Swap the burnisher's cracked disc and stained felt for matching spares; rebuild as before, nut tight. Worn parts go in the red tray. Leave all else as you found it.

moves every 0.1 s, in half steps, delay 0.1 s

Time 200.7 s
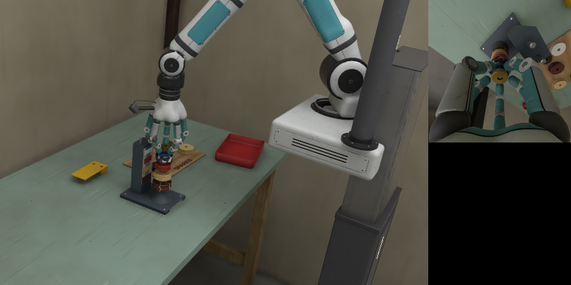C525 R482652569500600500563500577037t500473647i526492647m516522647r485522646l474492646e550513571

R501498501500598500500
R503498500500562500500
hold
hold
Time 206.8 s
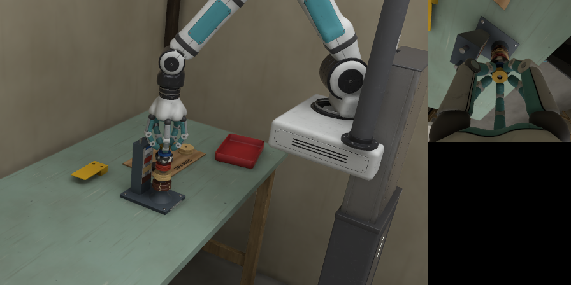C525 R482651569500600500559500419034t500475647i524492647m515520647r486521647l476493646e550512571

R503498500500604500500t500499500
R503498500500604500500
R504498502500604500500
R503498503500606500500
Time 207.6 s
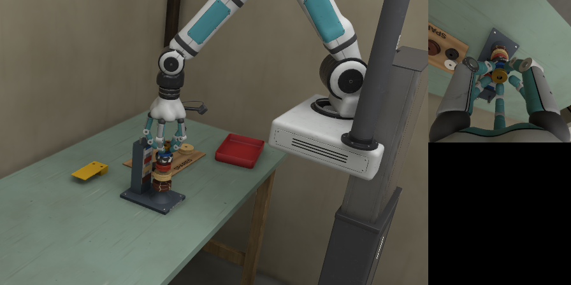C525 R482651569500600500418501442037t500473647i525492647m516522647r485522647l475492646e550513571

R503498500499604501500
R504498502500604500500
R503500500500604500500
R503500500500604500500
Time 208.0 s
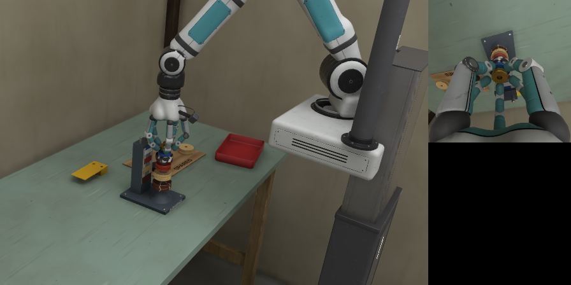C525 R482651569500600501402500518037t500473647i525492647m516522647r485522647l475492646e550512571

R503498500500604500500
R503498500499604501500
R501498501499604501500
R503498503500604500500
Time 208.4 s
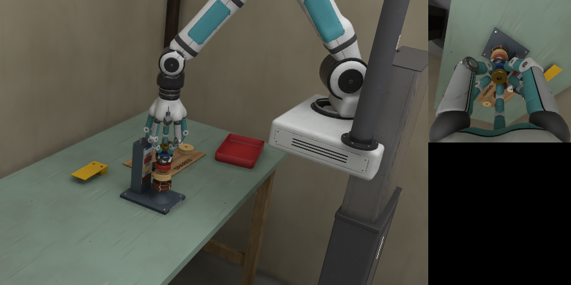C525 R482652569500600500443500582037t500473647i525492647m516522647r485522647l475492646e550513571

R504498502500604500500
R503498500500604500500
R503498500500606500500
R503498500501606501500
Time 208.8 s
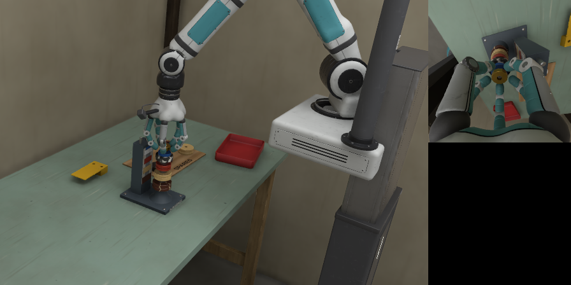C525 R482652569500600500519500598037t500473647i525492647m516522647r485522647l475492646e550513571

R503498500501604501500
R503498500499604501500
R503498500499604501500
R503498500500596500500
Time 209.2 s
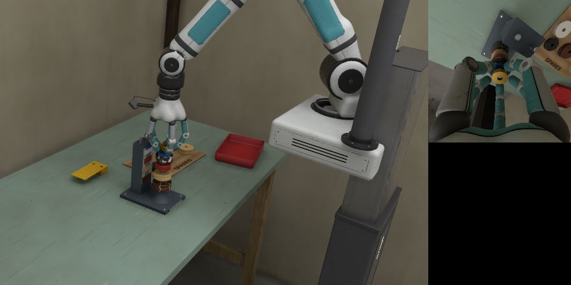C525 R482652569500600500584500555037t500473647i525492647m516522647r485522647l475492646e550513571

R503498500500560500500
R503498500500522500500
hold
hold
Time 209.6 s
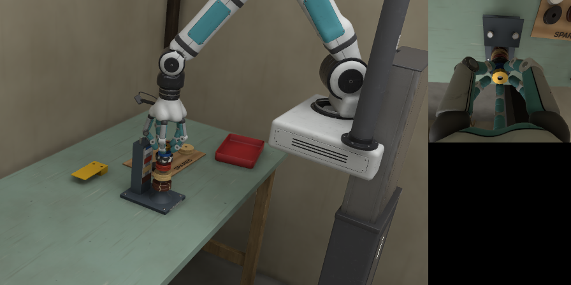C525 R482652569500600500598500521037t500473647i525492647m516522647r485522647l475492646e550513571

R504498502500500500500t500502500i498500500m499499500r501498500l501500500
R504498502500504500500t500505500i495501500m497496500r503495500l504501500
R501498501500506500500t500505500i492502500m495493500r505493500l507502500
R501498501500498500500t500505500i495502500m497496500r503496500l504501500
R503498500500458500500t500505500i499500500m496496500r500499500l504501500
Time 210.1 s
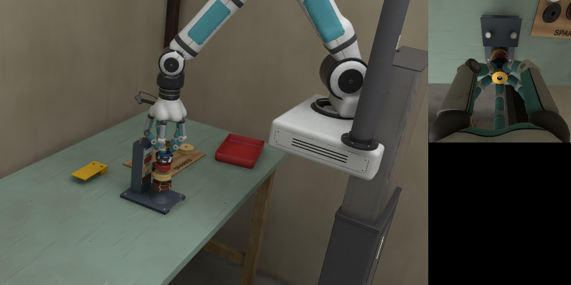C525 R482652569500600500598500519029t500477647i521493647m513518647r487518647l479493647e550513571

R503498500500418500500t500503499i495502498m497496498r503496498l503501499
R503498500500400500500t500507496i489503494m494490494r508490494l510504495
R503498500500396500500t500511493i482505490m491485490r512485490l515506491
R503498500499394501500t500512493i482505490m490484490r512485490l516507490
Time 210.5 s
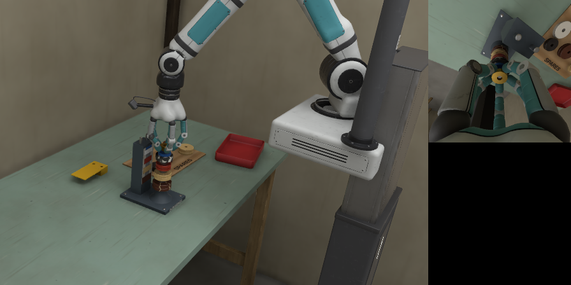C525 R482652569500600500570499571026t500479647i520493647m512517647r487517647l480493647e550513571

R503496500499394501500t500511494
R503496500500396500500
R503496500500396500500m491485491l515507492
R503496500500396500500
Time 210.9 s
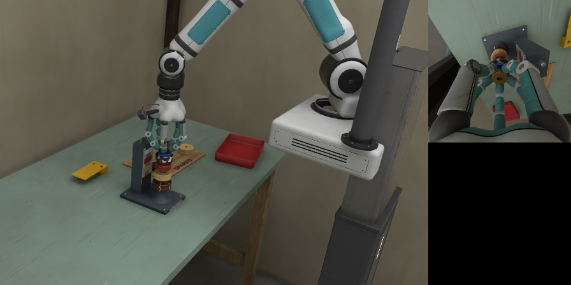C525 R482652569500600500498500600025t500480646i520493646m512517647r488517647l480493646e550513571

R503496500500396500500
R503496500500396500500
R503494500500396500500
R503494500500394500500
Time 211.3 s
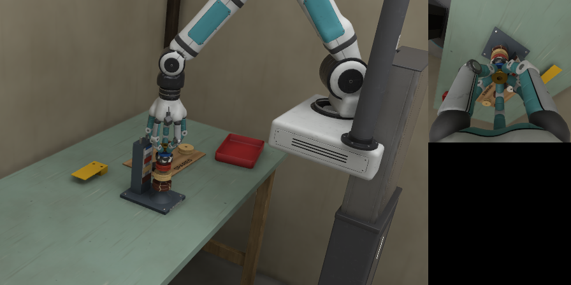C525 R482652569500600501428500569025t500480646i520493646m512517647r488517647l480493646e550513571

R501494501500394500500
R501494501500396500500
R503494500500396500500
R503494500500396500500
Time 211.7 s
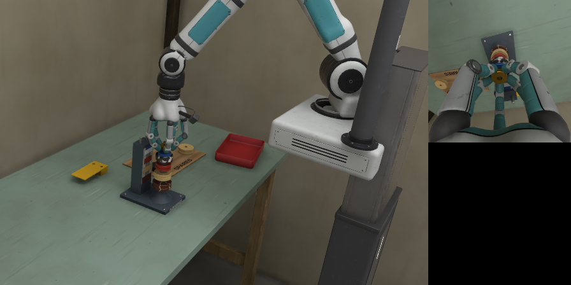C525 R482652569500600500400500497025t500479646i520493646m512517647r488517647l480493646e550513571

R503494500500396500500i484506491m492485490r510485490l515508491
R503494500500396500500
R503494500500396500500
R503494500500394500500
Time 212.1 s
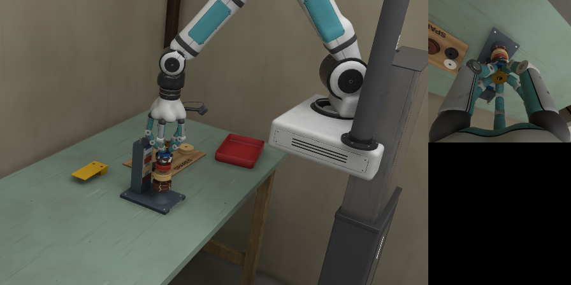C525 R482651569500600500432500427025t500479646i520493646m512517646r488517647l480493646e550512571

R503492500500394500500
R503492500500396500500
R503492500500396500500
R503492500500396500500
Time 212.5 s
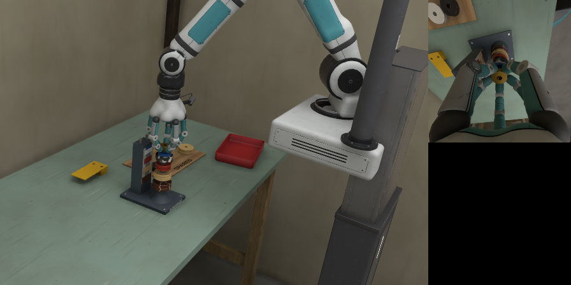C525 R482651569500600500505500400025t500479646i520493646m512517646r488517647l480493646e550512571

R503492500500396500500
R503492500500396500500
R503492500500394500500
R503492500500394500500
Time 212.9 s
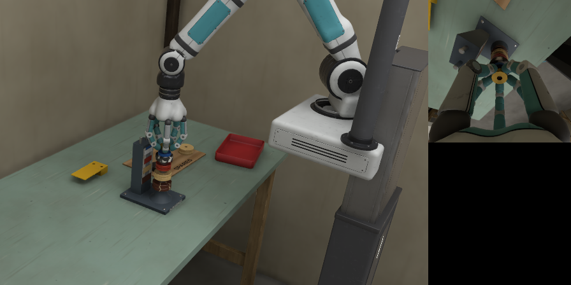C525 R482651569500600500575500433025t500479646i520493646m512517646r488517647l480493646e550512571

R503492500500402500500
R503492500499440501500
R503492500499480501500
hold
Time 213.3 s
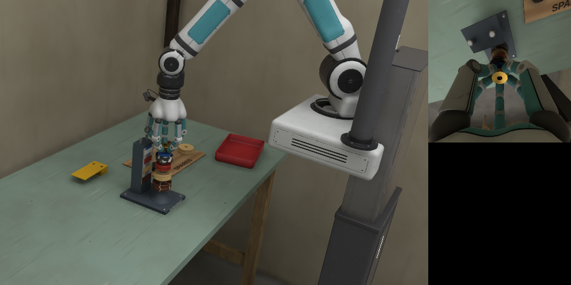C525 R482651569500600500599500484025t500479646i520493647m512517646r488517647l480494646e550512571

hold
R503498500
hold
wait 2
R503494500500496500500t500506497i490504495m495491495r506491495l509505495
